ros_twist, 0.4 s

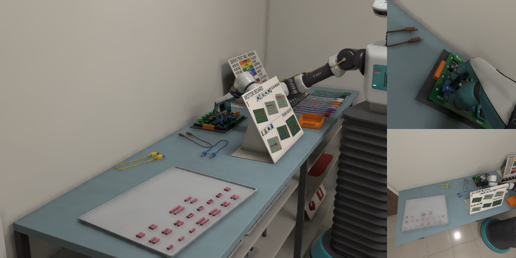R 434 -609 58, 1 -2 -100, 29 -96 2, 12, tips 14 33 124, 24 59 126, 6 60 125, -10 43 56, -22 42 51. Base. Camera 2051 828 722, -67 -67 -31, -71 70 0

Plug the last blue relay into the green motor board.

twist: {linear: {x: -0.001, y: -0.001, z: -0.011}, angular: {x: 0.00, y: 0.00, z: 0.00}}
gripper: {position: 0.000}
thumb: {thumb_x: 0.000, thumb_y: 0.000, thumb_z: 0.000}
index: {index_x: 0.000, index_y: 0.000, index_z: 0.000}
middle: {middle_x: 0.000, middle_y: 0.000, middle_z: 0.000}
ring: {ring_x: 0.000, ring_y: 0.000, ring_z: 0.000}
little: {little_x: 0.000, little_y: 0.000, little_z: 0.000}
cmd_vel: {linear: {x: 0.000, y: 0.000}, angular: {z: 0.000}}
